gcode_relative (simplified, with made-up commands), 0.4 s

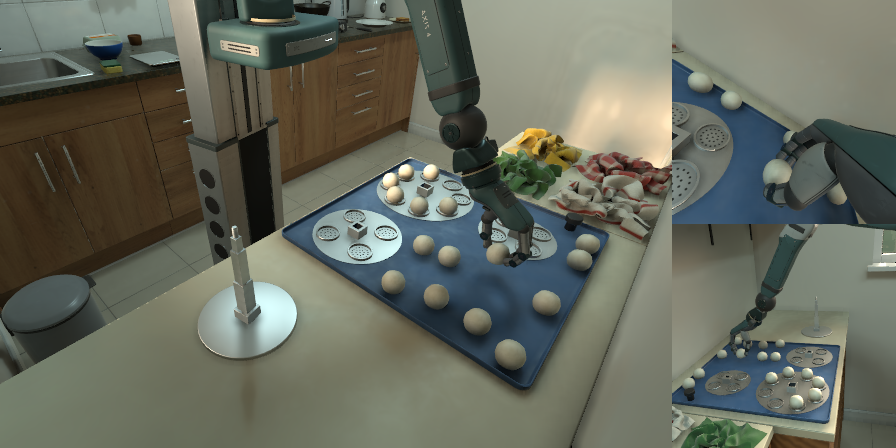R 693 -147 57, 4 9 -99, 92 -39 0, 33, tips 15 22 124, 21 70 126, 4 71 125. Base. Camera 701 -770 494, -40 70 -59, 85 52 3

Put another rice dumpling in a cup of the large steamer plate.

G91 G1 X-47.5 Y81.4 Z4.1 A-0.1 B-0.3 C6.8 S18.4
